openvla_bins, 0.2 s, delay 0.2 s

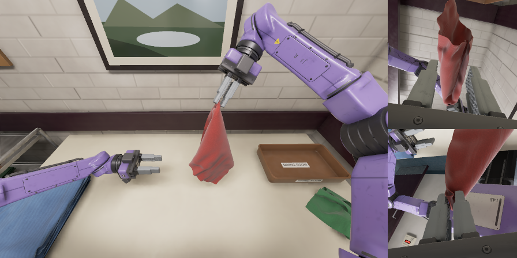R 73 -78 384, -48 86 16, 88 47 13, 10. L -136 130 517, 100 1 4, -2 -68 73, 40. Base. Head 0 43. Camera 687, 0 -73 -68

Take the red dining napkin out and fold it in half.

128 129 128 128 129 127 14 128 128 128 128 128 128 109 128 128 128 128 128
